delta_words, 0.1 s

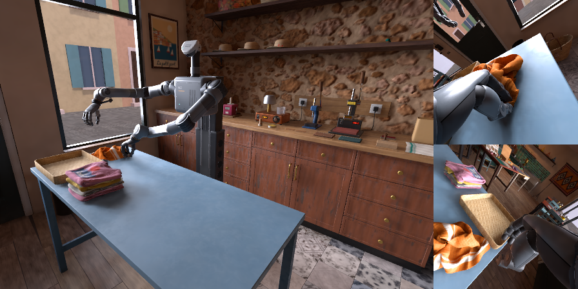R -850 338 1528, 0 100 -2, -31 -2 -95, 35, tips 17 21 123, 26 72 125, 6 73 124, -15 73 121. L -599 544 1464, -6 100 2, 97 6 -21, 3, tips 17 -35 123, 24 -52 125, 6 -57 124, -13 -50 121. Base. Camera 562, 1 30 95, 100 -2 0

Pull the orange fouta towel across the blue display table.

R right 0 open 1t500500500i500500500m500500500r500500500 L down 2 near 1 tipaway 0 close 3t505467484i498521490m500509496r500502500 B500500500
